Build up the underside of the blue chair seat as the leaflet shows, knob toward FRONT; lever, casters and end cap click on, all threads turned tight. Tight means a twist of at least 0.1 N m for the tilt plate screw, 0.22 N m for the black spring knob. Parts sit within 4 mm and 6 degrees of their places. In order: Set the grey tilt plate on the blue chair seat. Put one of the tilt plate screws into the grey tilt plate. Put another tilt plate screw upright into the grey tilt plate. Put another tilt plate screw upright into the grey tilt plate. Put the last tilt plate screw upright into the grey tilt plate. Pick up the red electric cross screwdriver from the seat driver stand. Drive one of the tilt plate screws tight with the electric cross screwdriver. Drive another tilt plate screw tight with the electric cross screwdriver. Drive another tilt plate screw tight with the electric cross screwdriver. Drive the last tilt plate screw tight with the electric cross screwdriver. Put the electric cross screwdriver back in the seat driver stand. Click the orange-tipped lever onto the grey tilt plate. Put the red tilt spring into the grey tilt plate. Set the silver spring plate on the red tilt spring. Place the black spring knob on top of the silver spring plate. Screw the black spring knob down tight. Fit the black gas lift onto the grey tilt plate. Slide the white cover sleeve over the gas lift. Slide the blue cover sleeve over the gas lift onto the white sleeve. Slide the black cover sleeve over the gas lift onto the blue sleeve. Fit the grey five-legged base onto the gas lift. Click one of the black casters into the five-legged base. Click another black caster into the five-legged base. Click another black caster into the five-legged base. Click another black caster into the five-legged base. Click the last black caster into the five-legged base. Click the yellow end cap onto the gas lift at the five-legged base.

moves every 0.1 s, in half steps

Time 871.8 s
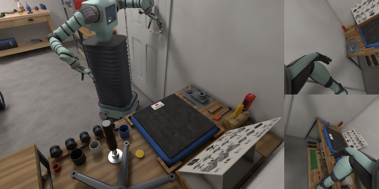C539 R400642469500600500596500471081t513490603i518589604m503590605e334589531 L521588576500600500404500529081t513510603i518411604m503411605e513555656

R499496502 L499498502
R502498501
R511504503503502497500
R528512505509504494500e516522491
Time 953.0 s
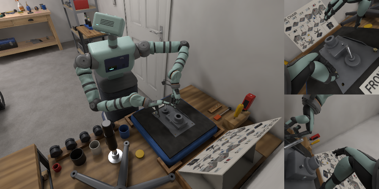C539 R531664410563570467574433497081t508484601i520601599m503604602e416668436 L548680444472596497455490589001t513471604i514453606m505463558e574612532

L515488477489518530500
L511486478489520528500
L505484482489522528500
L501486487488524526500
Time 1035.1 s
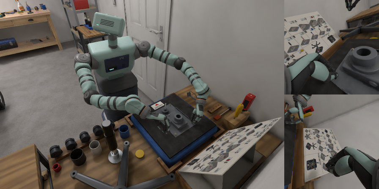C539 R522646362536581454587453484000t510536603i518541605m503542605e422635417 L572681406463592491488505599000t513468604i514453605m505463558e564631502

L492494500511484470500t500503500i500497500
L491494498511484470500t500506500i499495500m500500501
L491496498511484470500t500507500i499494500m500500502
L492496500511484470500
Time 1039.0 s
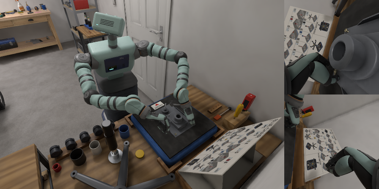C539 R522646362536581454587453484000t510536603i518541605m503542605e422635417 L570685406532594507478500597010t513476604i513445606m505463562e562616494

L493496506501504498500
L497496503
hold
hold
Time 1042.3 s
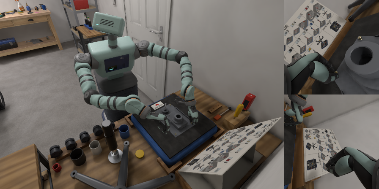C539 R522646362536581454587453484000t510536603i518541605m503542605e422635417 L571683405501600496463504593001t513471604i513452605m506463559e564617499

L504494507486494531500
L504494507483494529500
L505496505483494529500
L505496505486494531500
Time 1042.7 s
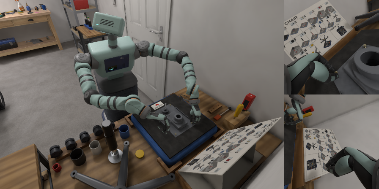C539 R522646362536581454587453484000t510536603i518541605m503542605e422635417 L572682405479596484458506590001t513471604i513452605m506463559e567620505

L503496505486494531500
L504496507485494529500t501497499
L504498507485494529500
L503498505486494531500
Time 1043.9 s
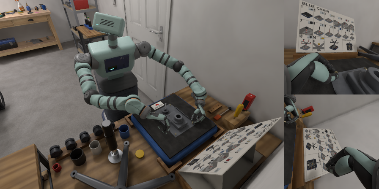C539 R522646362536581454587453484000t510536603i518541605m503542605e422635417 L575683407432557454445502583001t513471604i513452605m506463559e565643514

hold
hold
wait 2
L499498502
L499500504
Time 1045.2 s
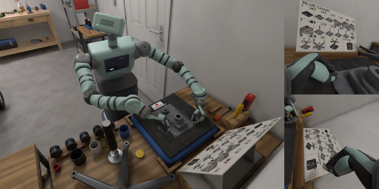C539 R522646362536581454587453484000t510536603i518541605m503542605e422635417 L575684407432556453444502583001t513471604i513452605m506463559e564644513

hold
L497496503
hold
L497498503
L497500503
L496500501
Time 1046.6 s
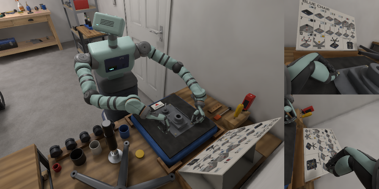C539 R522646362536581454587453484000t510536603i518541605m503542605e422635417 L575686407432556453444502583000t514469603i514455605m506463559e564645513

Lt499501501i500499501m500500503
L497496503t499499501i500502501
Lt500497501i501503500
Lt500496500
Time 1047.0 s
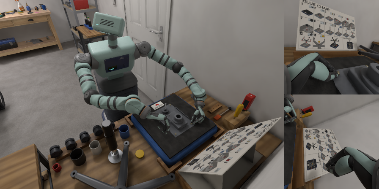C539 R522646362536581454587453484000t510536603i518541605m503542605e422635417 L575686408432556453444502583000t513467605i514457605m505463562e564645513

Lt500503500i499494500
L496492501t500509500i498488500
L496488501501500498500
L496482501507502488500
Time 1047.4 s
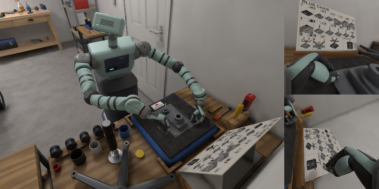C539 R522646362536581454587453484000t510536603i518541605m503542605e422635417 L575685407432557454444502583006t513474605i513447605m506463562e564645514

L496478501511502478500
L494478502516502473500
L492482500519504470500
L493488498518504468500
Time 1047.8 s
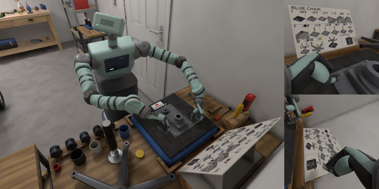C539 R522646362536581454587453484000t510536603i518541605m503542605e422635417 L574682407444574463447502585009t513476605i513445605m506463562e568634513

L491492496518504466500
L489492497518504468500
L489490497520504468500
L489492497520504468500
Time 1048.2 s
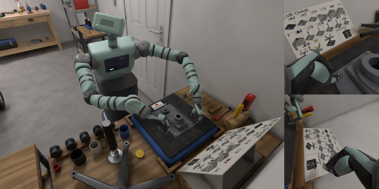C539 R522646362536581454587453484000t510536603i518541605m503542605e422635417 L574682407466591478450503587010t513476605i513445605m506463562e568623508

L489494497518504466500
L486494495518504466500e486472462
L488494495520502468500
L489492497520502468500
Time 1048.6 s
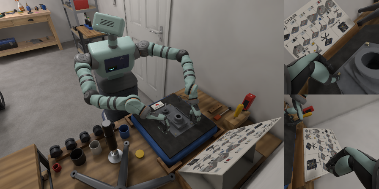C539 R522646362536581454587453484000t510536603i518541605m503542605e422635417 L572682406490599493453502588010t513476605i513445605m506463562e566616502

L487494497518504468500
L489496497518504466500
L489496497516502469500
L491496498514502475500
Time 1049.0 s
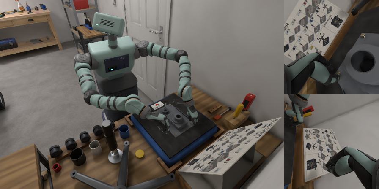C539 R522646362536581454587453484000t510536603i518541605m503542605e422635417 L571682405511599504456501590010t513476605i513445605m506463562e562613495

L493496498510502483500
hold
L497496503501500498500
hold
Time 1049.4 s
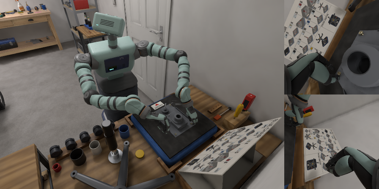C539 R522646362536581454587453484000t510536603i518541605m503542605e422635417 L571682405519598509456500590010t513476605i513445605m506463562e561613493

hold
L496502501504502493500t500501500i500499500
L494510502508506485500
L494510502508506485500
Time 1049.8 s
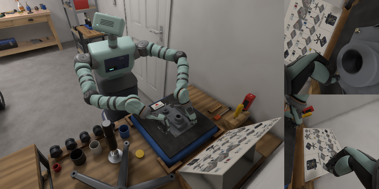C539 R522646361536581454587453484000t510536603i518541605m503542605e422635417 L571684405526596512459500591010t513476605i513444605m506463562e560614491

L497506503505502488500
L497502503
L499500502
L499500502
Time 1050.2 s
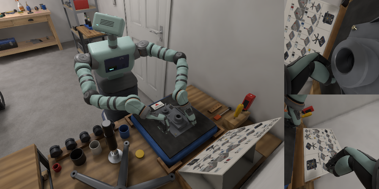C539 R522646362536581454587453484000t510536603i518541605m503542605e422635417 L571685405530595514459500591011t513477605i513444605m506463562e559615490

hold
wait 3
L501496502
hold
hold
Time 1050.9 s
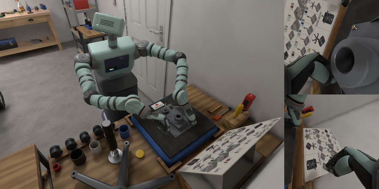C539 R522646362536581454587453484000t510536603i518541605m503542605e422635417 L571685405529595514459500591011t513477605i513444605m506463562e559615490

hold
Lt500494500i501505500
hold
Lt500494500i500506500
Lt500494500i500505500
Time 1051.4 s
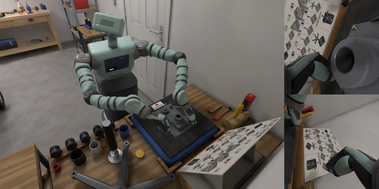C539 R522646362536581454587453484000t510536603i518541605m503542605e422635417 L571685405529595514459500591003t513471605i513449606m506463562e559615490

Li500506500
Lt500498499i500502499
Lt500497498i501504498m500500499
Lm500500498
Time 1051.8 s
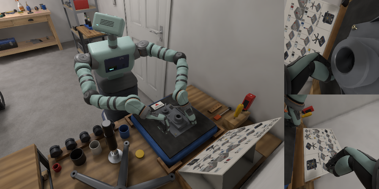C539 R522646362536581454587453484000t510536603i518541605m503542605e422635417 L571685405529595514459500591000t513470604i513451605m506463562e559615490

hold
Lm500500498
hold
hold
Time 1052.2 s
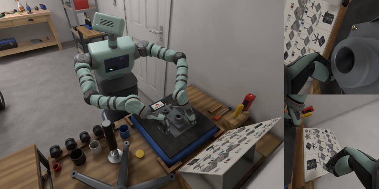C539 R522646362536581454587453484000t510536603i518541605m503542605e422635417 L571685405529595514459500591000t513470604i514452605m506463560e559615490

L496494501
L494492502
L494490502
L496488501498500501500t501497500i500501500m500500499
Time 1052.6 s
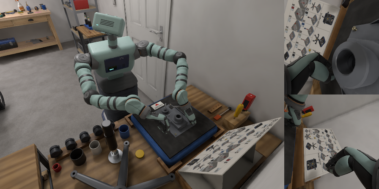C539 R522646362536581454587453484000t510536603i518541605m503542605e422635417 L571684405529595513459500591000t513468604i514453605m506463559e559614490

L501486502491492506500t500498500i500501500
L503488503485482512500
L502492506479478516500
L502494506483482513500t500498501i500502501m500500504
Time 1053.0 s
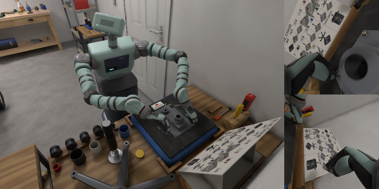C539 R522646362536581454587453484000t510536603i518541605m503542605e422635417 L571683405519598505448506585000t513467604i514454605m506463559e561614493

hold
L499496502499498502500t500497500i500504500
Lt500496499i500504499m499500500
Lt500496499i501505499m500500498
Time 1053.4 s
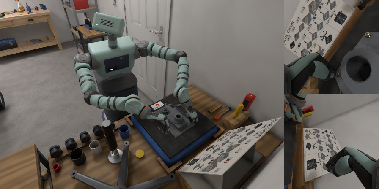C539 R522646361536581454587453484000t510536603i518541605m503542605e422635417 L571683405517598503446507584000t513465605i514455606m505463562e561614494

hold
Lt500501500i500499500m500500499
Lt500508500i499492500m500500501
Lt500511500i498488500m500500502
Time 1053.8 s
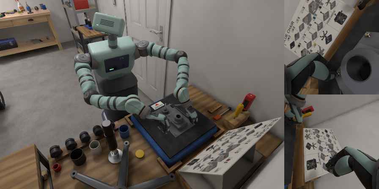C539 R522646362536581454587453484000t510536603i518541605m503542605e422635417 L571683405517598503446507584000t512468605i514455606m505463561e561614494

Li499490499
hold
Li500497500
hold
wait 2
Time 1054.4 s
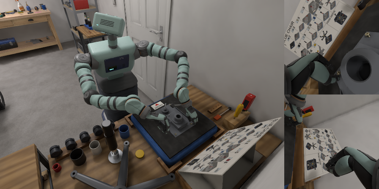C539 R522646362536581454587453484000t510536603i518541605m503542605e422635417 L571683405517598503446507584011t512477605i513445605m505463562e561614494

L496498499507504494500
L493502498515508488500
L491502496519508485500
L493502498517508485500
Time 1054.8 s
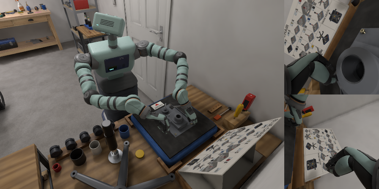C539 R522646362536581454587453484000t510536603i518541605m503542605e422635417 L571684405525596512450502586011t512477605i513445605m505463562e559615490

L496502499510504491500
L498504501
L497504503
L499502502
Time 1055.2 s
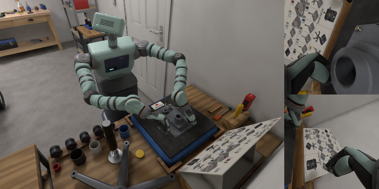C539 R522646362536581454587453484000t510536603i518541605m503542605e422635417 L570685405529595516451500587011t512477605i513445605m505463562e557616488

L499498502
hold
hold
Lt500495500i500503500
Lt500493500i500505500
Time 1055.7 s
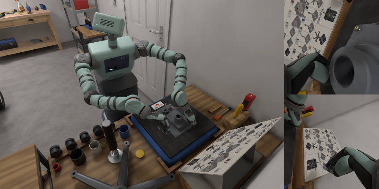C539 R522646362536581454587453484000t510536603i518541605m503542605e422635417 L570685405529595516451500587009t512476605i513445605m505463562e557616488

Lt500493500i500505500
Lt500493499i500505500
Lt500494499i501505500
Lt500497499i500503499
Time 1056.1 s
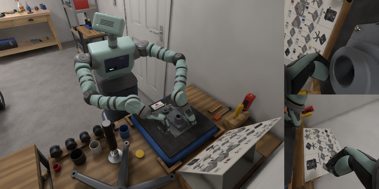C539 R522646362536581454587453484000t510536603i518541605m503542605e422635417 L570685405529595516451500587000t512469605i513450606m505463562e557616488

Lt501497499i501504499m500500498
hold
Lm500500497
hold
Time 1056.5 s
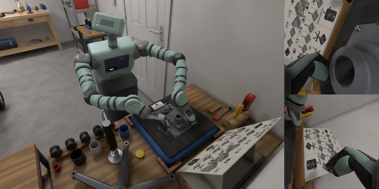C539 R522646362536581454587453484000t510536603i518541605m503542605e422635417 L570685405529595516451500587000t513469605i513450606m505463560e557616488

hold
L499496502497498505500
L501494502494494510500
L503494503491490513500
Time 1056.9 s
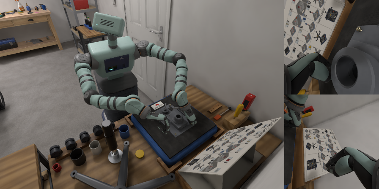C539 R522646362536581454587453484000t510536603i518541605m503542605e422635417 L571685405525596514450500586000t513469605i514450606m505463559e558616489

L501494504490488515500
L501494504488486518500
L503492505485484521500
L503492505483484521500
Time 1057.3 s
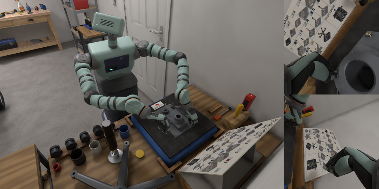C539 R522646361536581454587453484000t510536603i518541605m503542605e422635417 L571685405510599506440501580000t513469605i514450606m505463559e560616492

L502494506482486519500
L502494506484486517500
L501494504486486516500
L501494502
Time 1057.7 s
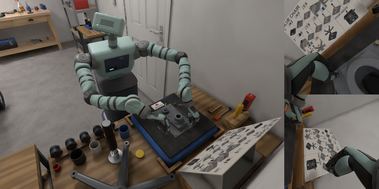C539 R522646362536581454587453484000t510536603i518541605m503542605e422635417 L571684405498600496432502574000t513469605i514450606m505463559e563617496

L499496502497498503500
L499496502
hold
hold
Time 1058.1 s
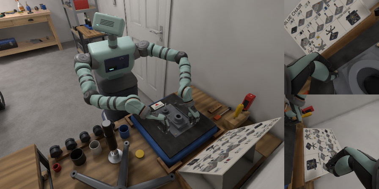C539 R522646362536581454587453484000t510536603i518541605m503542605e422635417 L572684405495600493431501572000t513469605i514450606m505463559e563617497

L499498502
L499498504
L501500504
L501500504
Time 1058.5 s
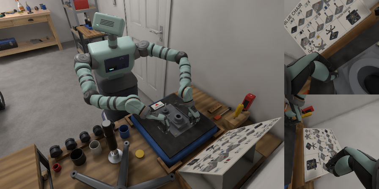C539 R522646362536581454587453484000t510536603i518541605m503542605e422635417 L572685405495600493431501572000t513469605i514450606m505463559e563617497

hold
hold
Lt501498499i500502499
Lt500499500i500501500
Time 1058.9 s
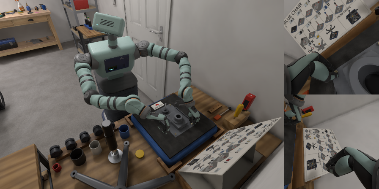C539 R522646362536581454587453484000t510536603i518541605m503542605e422635417 L572685406495600493431501572000t513469605i514450606m505463559e564617497

Lt500501500i500499500
Lt500501500i500499500
Lt500502500i500498500
Lt500503500i500497500
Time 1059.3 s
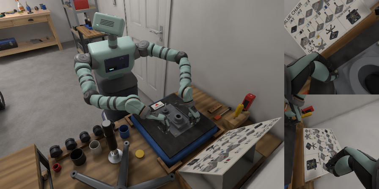C539 R522646362536581454587453484000t510536603i518541605m503542605e422635417 L572685406495600493431501572002t513471605i513449606m505463559e563617497

Lt500506500i500494500m500500501
Li499496500
Lm500500502
hold
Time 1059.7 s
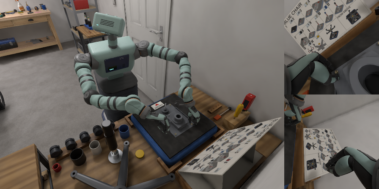C539 R522646362536581454587453484000t510536603i518541605m503542605e422635417 L572685406495600493431501572010t513476605i513444606m506463561e563617497

hold
Lm500500501
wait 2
L496496501508498490500e486496477
L494496500513494480500m500500501
L491496498516494475500
